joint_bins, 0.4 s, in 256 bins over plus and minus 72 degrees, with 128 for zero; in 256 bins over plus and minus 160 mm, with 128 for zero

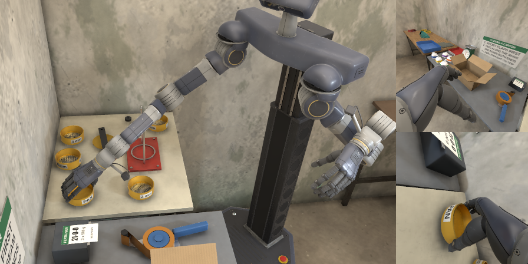R joints 17 55 -64 31 12 -33 18, 728 -261 31, 17 -40 -90, 97 21 9, 96, tips 15 -8 124, 20 108 123, 4 105 125, -13 103 121, -28 102 103. L joints -42 -51 125 128 100 -83 32, 277 393 380, 50 -50 -71, -78 -62 -11, 96, tips 15 12 123, 21 -106 124, 4 -106 125, -13 -107 122, -28 -104 102. Torso joints 634. Base. Camera 1105 823 1132, -53 -61 -59, -79 61 7

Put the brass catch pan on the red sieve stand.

131 128 128 135 128 123 126 224 128 128 128 128 128 128 128 128 128 128 128 128 128 128 128 128 128 128 128 128 128 128 255 128 128 128 128 128 128 128 128 128 128 128 128 128 128 128 128 128 128 128
